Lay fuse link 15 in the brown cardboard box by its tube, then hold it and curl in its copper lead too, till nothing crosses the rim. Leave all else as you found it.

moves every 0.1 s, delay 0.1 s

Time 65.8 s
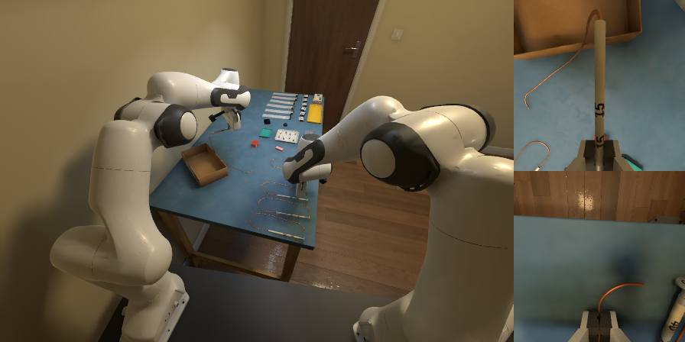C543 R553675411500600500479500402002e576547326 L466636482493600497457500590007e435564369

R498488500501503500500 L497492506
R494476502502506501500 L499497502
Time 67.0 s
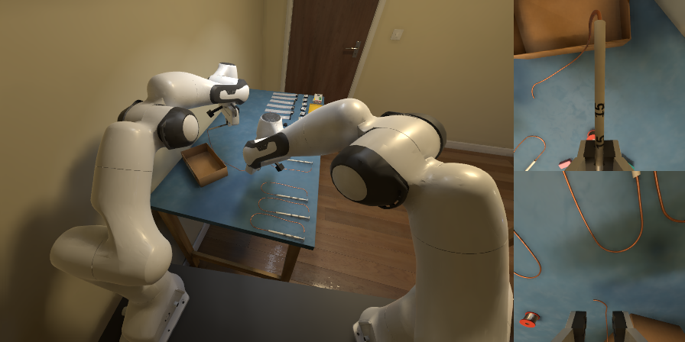C543 R503654426488598517438506422026e561553323 L464633484492600496455500589007e436567371

R440502519505512507500
R441503519504511507500
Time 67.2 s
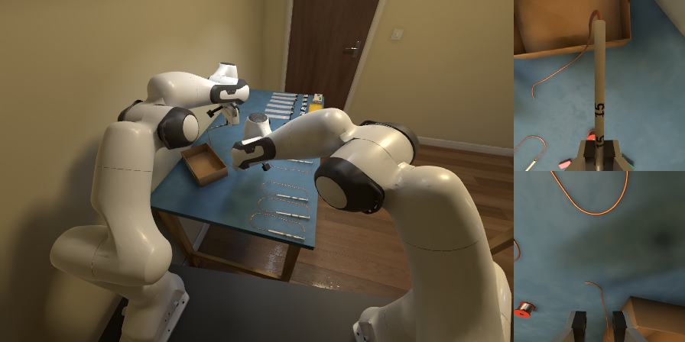C543 R489654430485596522431506428026e556560325 L464633484492600496455500589007e436567371

R443503519504510507500
R446503518504510507500
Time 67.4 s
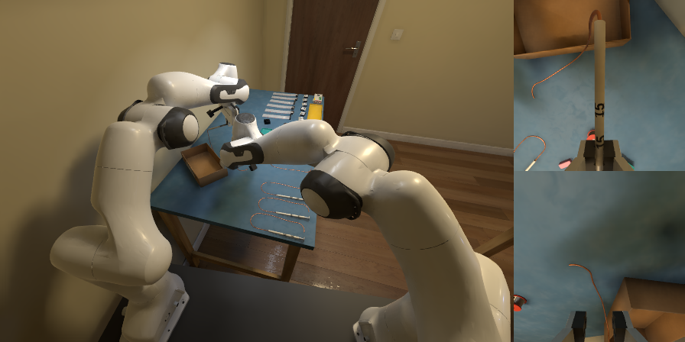C543 R476654434483595525425504434026e550569328 L464633484492600496455500589007e436567371

R459502514503508506500
R473502510502505504500
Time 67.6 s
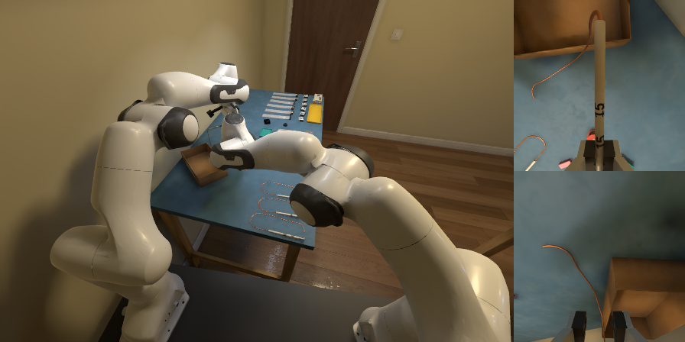C543 R465655437481594528420501440026e546580330 L464633484492600496455500589007e436567371

R487501506502502503500
hold
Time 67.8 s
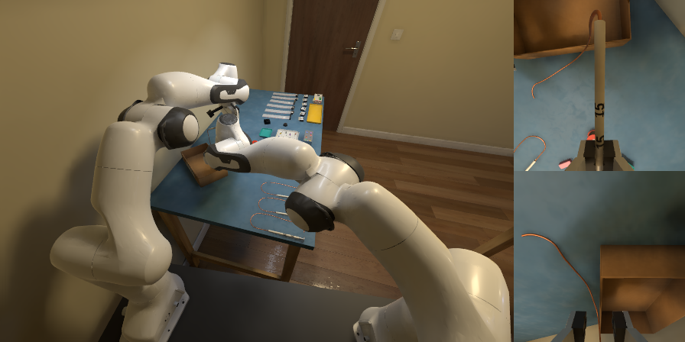C543 R460655439479593530418500443026e544588332 L464633484492600496455500589007e436567371

R500500501
R500500501
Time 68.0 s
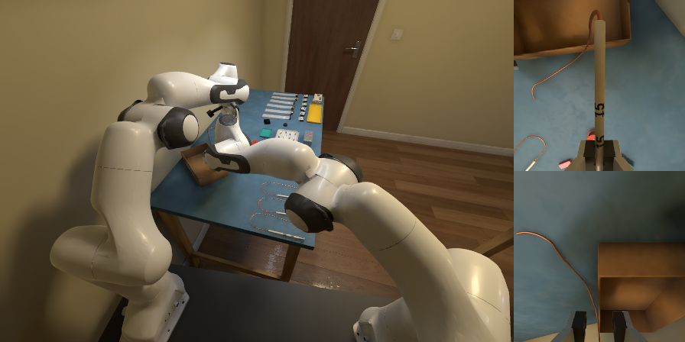C543 R460655439479593530418500443026e544589332 L464633484492600496455500589007e436567371

hold
L500500500
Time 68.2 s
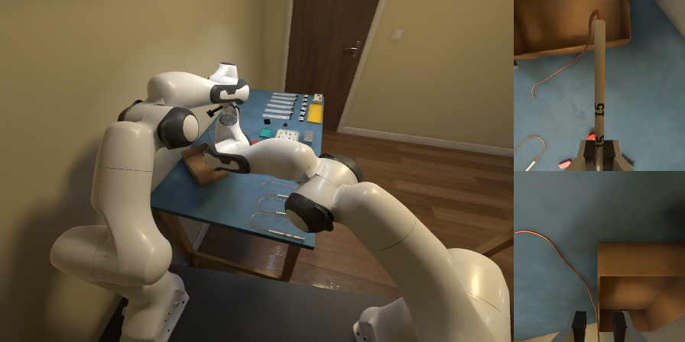C543 R460655439478593531418500443026e544589332 L464633484492600496455500589007e436567371

hold
R500505500
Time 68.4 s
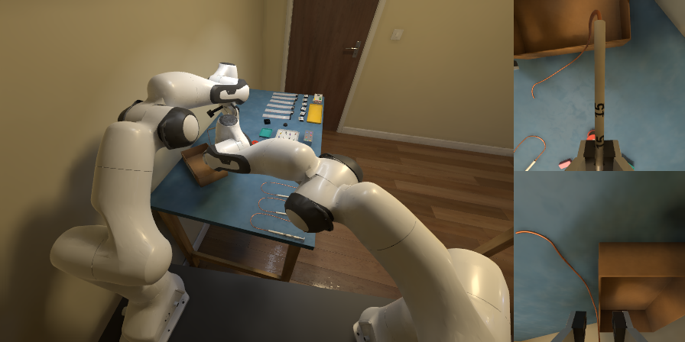C543 R460655439478593531418500443026e544589332 L464633484492600496455500589007e436567371

R500515500
R501522499
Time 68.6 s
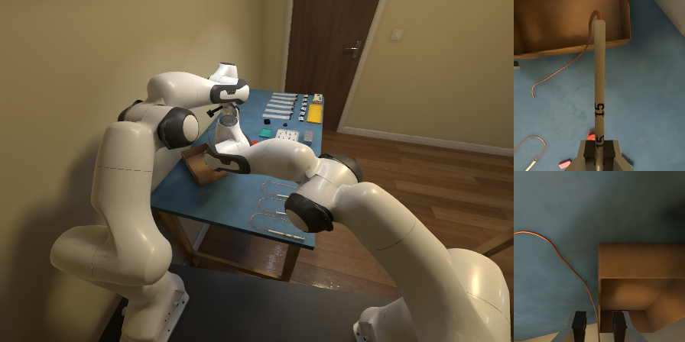C543 R460657439478593531418500443026e544589332 L464632484492600496455500589007e436567371

R501522499
R500516499
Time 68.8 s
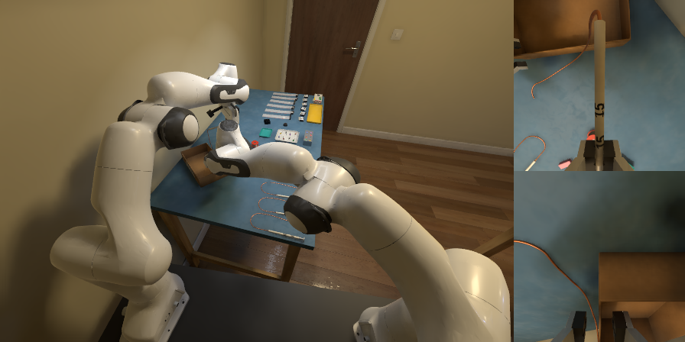C543 R460662439478593531418500443026e543591333 L464633484492600496455500589007e436567371

R500510500
R500504500
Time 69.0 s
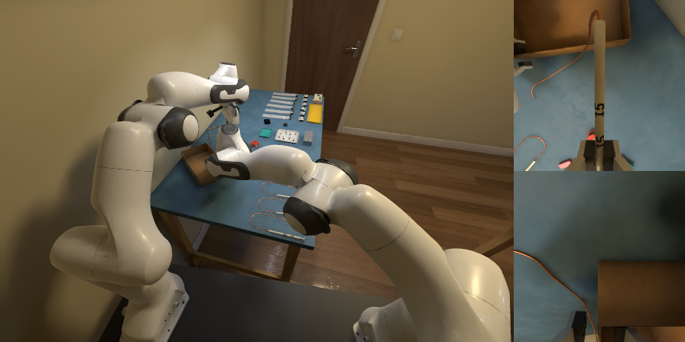C543 R460665439478593531418500443026e543593333 L464633484492600496455500589007e436567371

hold
R500500500500500500474
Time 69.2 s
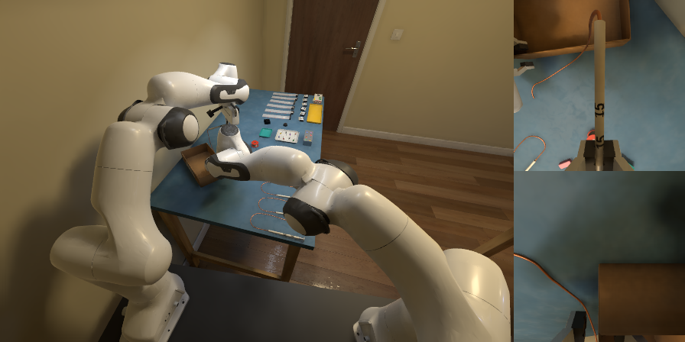C543 R460666439478593531418500443026e543594333 L464633484492600496455500589007e436567371

hold
hold
hold
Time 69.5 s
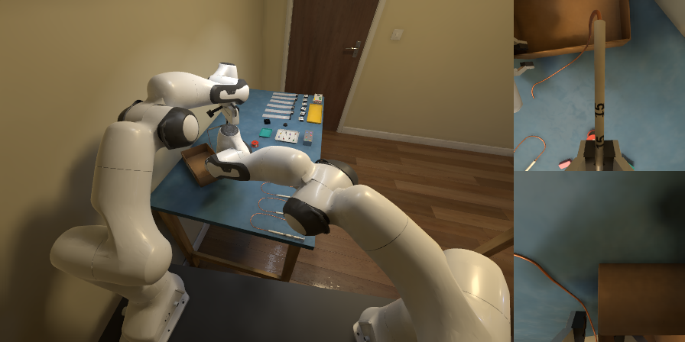C543 R460666439478593531418500443020e543594333 L464633484492600496455500589007e436567371

hold
hold
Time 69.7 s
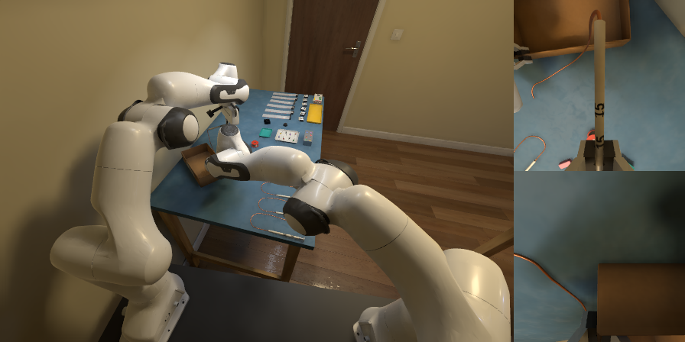C543 R460666439478593531418500443003e543594333 L464633484492600496455500589007e436567371

hold
R502500498500502500500
R505500497500504500500
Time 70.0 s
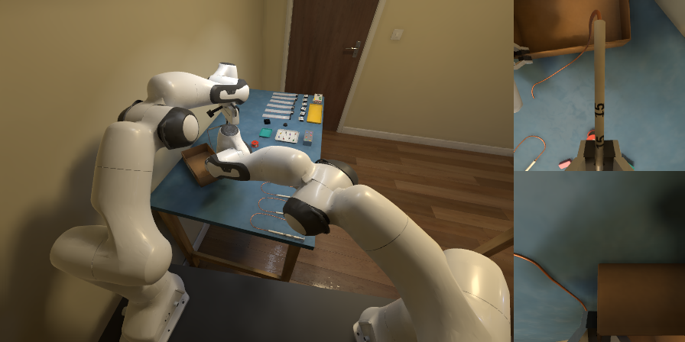C543 R460666439478593531418500443003e543594333 L464633484492600496455500589007e436567371

R507500495500505499500
R509500493500506499500
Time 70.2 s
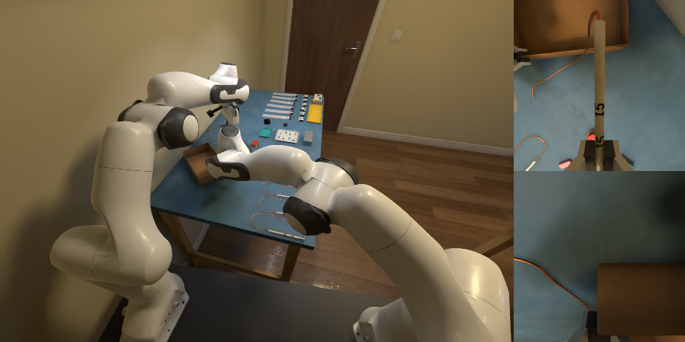C543 R461666438480593532416500446003e543592332 L464633484492600496455500589007e436567371

R512500491500507500500e495482488
R514500490500509500500
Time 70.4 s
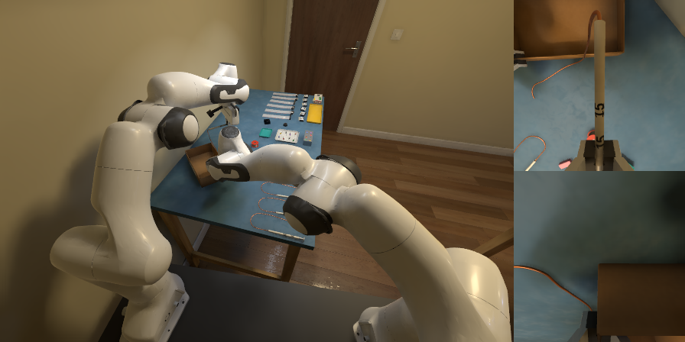C543 R464666436481593533413500451003e542588331 L464633484492600496455500589007e436567371

R515500489500511499500
R516500489500511499500
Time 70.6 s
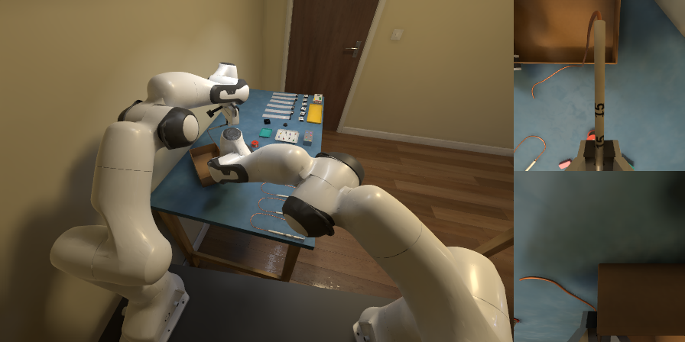C543 R467666434484593534410500457003e541584328 L464633484492600496455500589007e436567371

R516500489500511500500
R515499489500511500500
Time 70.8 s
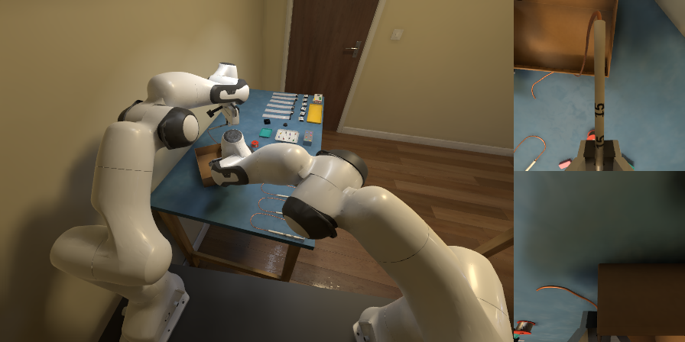C543 R471666432487593535406500465003e540580325 L464633484492600496455500589007e436567371

R514500490499510499500
R512500491500509499500
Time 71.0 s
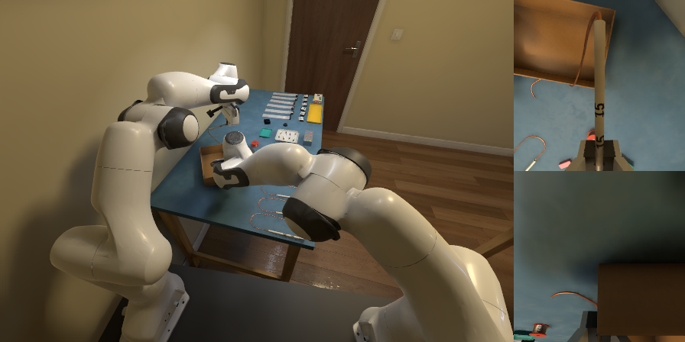C543 R474666429490593536404500473003e540576322 L464633484492600496455500589007e436567371

R510500493500508500500
R508500494500506500500
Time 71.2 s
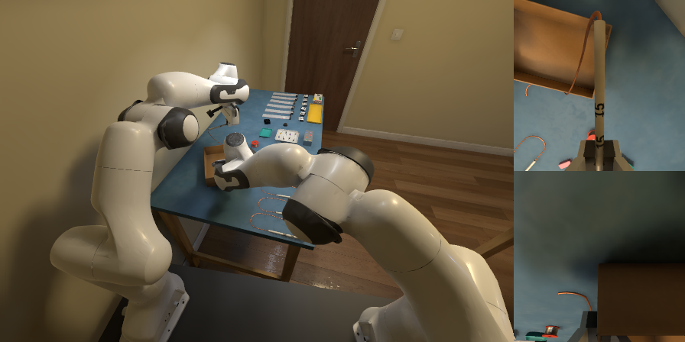C543 R477666428492593537402500480003e539574319 L464633484492600496455500589007e436567371

R506500496500504499500
R503500496500503500500
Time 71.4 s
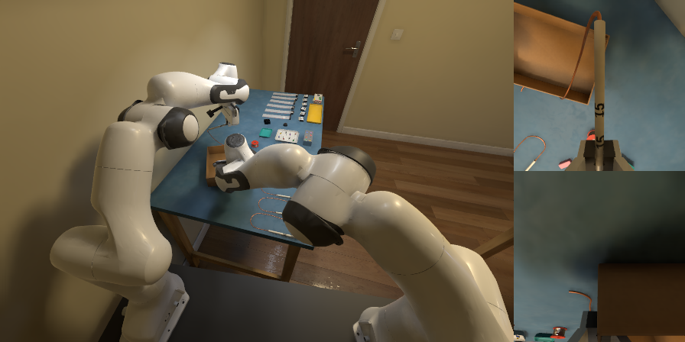C543 R478666427494593537401500484003e539573318 L464633484492600496455500589007e436567371

R501500498500502500500
hold
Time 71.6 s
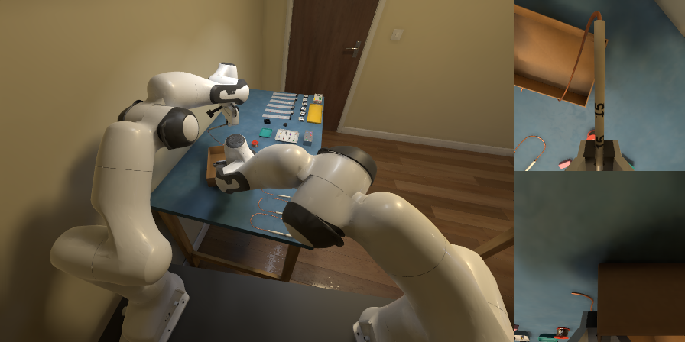C543 R479666426495593537401500486003e539572317 L464633484492600496455500589007e436567371

hold
hold
hold
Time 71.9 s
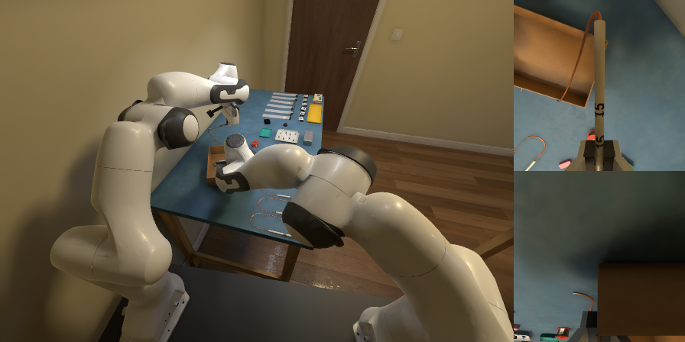C543 R479666426495593537401500486003e539572317 L464633484492600496455500589007e436567371

hold
hold
R499500500
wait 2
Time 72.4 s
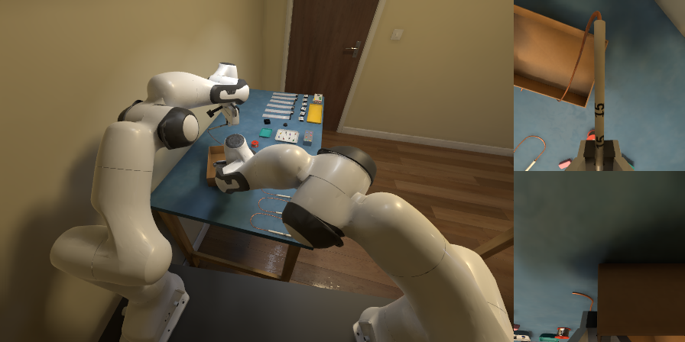C543 R479666426495593537401500486003e539573317 L464633484492600496455500589007e436567371

hold
R500500500500500500517
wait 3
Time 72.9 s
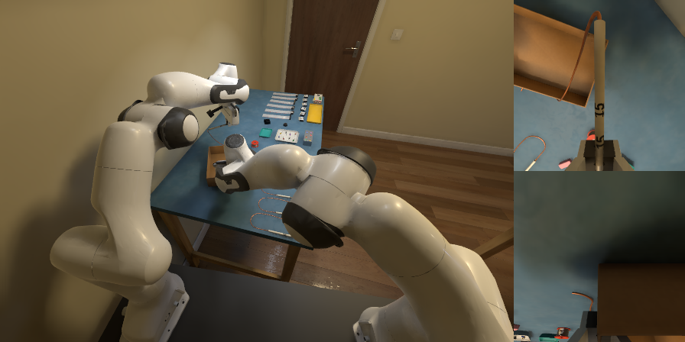C543 R478666426495593537401500486003e538573317 L464633484492600496455500589007e436567371

hold
hold
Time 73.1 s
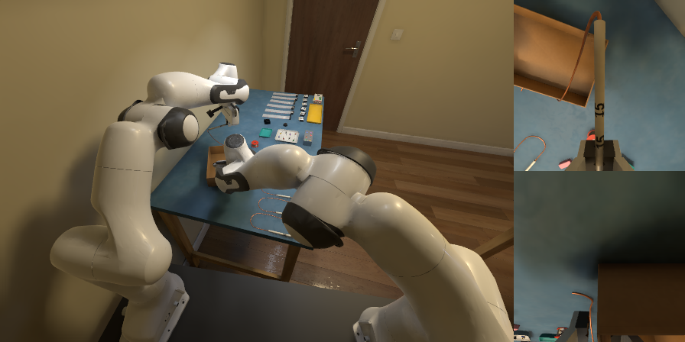C543 R478666426495593537401500486020e538573317 L464633484492600496455500589007e436567371

R500493500
R500481500
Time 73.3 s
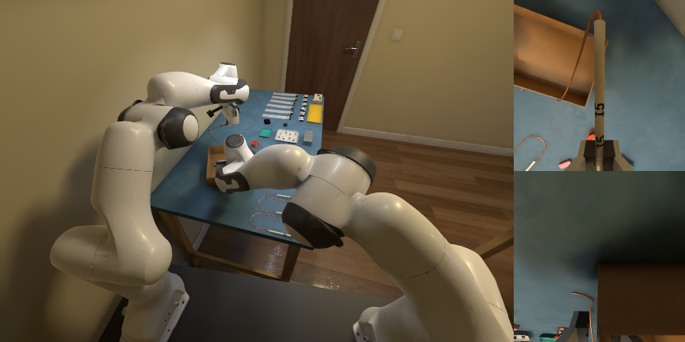C543 R479666426495593537401500486020e538573317 L464633484492600496455500589007e436567371

R502475501499496499500 L499502498500497500500
R505480502497488497500 L496506494501491499500
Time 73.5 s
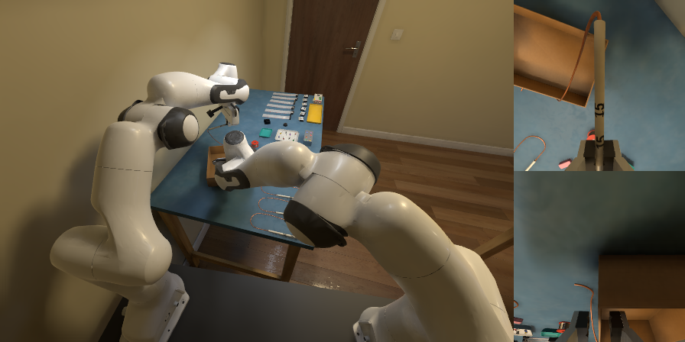C543 R479660426495593537401500485020e539571316 L464633484492600496454500589007e436567371

R509488504496481494500 L493512489501485498500
R511493505495475493500 L489517484501478498500
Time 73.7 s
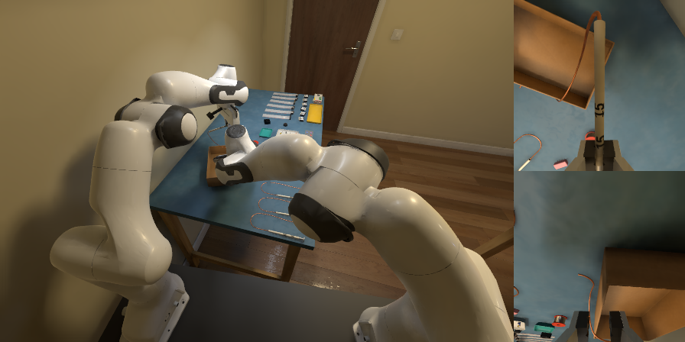C543 R480657427494594534403503474020e542567317 L463635482493600496446499584007e435565370

R511497505494472494500 L488521480501474498500
R512498506494472495500 L488522479502472497500
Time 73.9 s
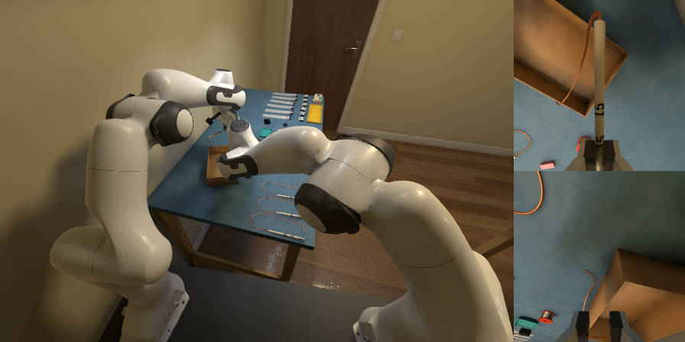C543 R482656427493595529411507454020e545566320 L460639478495600496431500572007e434561368

R511499505495472495500 L487521480501472497500
R511500506495472496500 L487520481500472497500
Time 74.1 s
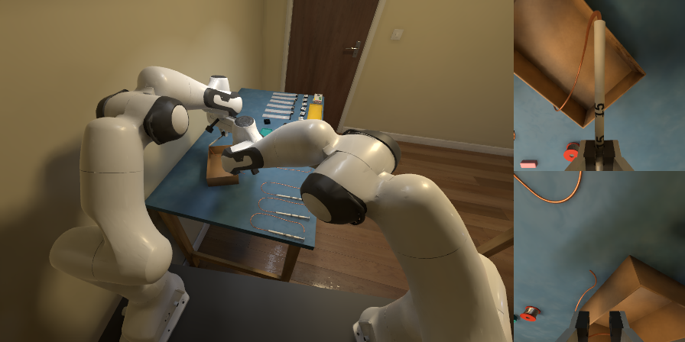C543 R485655429491597523424509436020e549565323 L458644474498600497417500555007e432557365

R511502507495472497496 L487520482501472497500
R511503507495472498500e511504513 L486521483503473495500
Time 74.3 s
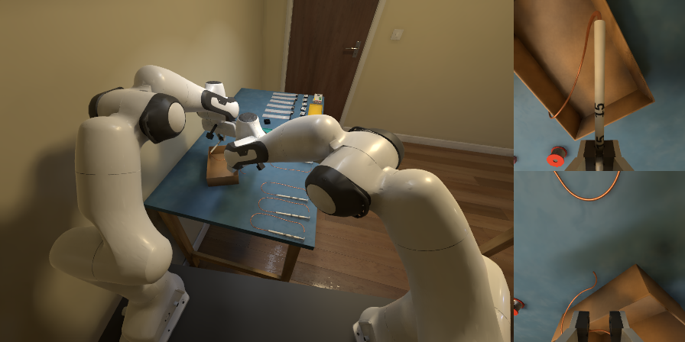C543 R487655430490598518440508420020e552565326 L455648469501600497406502535007e431554362

R510503506496472499500 L486521485505474493500
R509504506496471499500 L485520489506474492500
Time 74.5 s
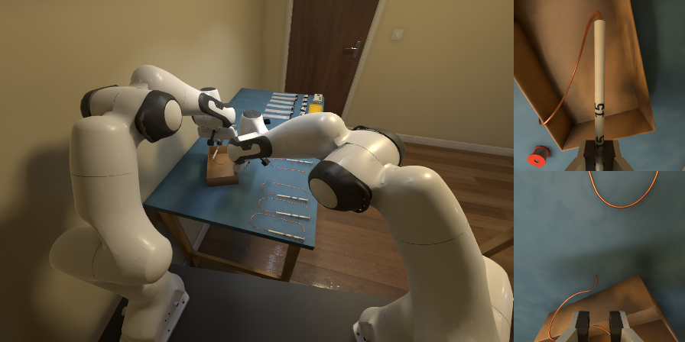C543 R489656431488599512460506409019e554566330 L452653466506600501401506515007e430551360

R509505506496472500500 L488519492505479493500
R508506506497473501500 L491521495503487495500
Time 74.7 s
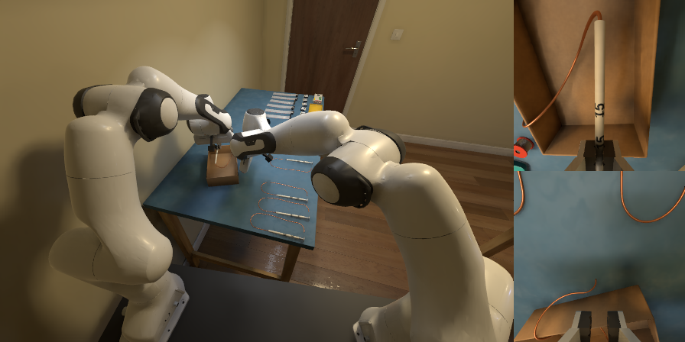C543 R491657433487599506481504402016e557567333 L449657464511599507401512496007e429549358

R507505506498478501500 L496524497502494497500
R505503505498484501500 L499525499
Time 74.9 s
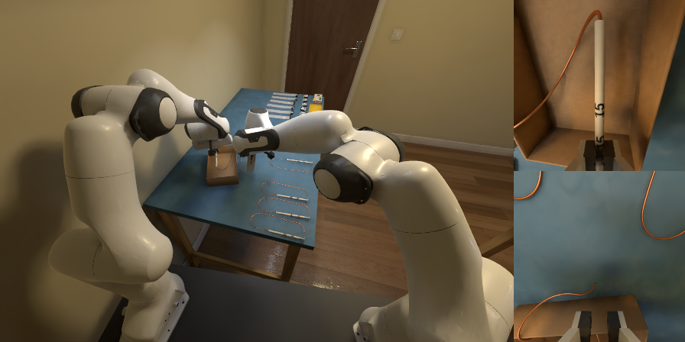C543 R493658434486599502502502400016e559569336 L447662463514598510402515488007e428549359

R502503502498491501500 L499519500
R501501501499497501500 L500511500
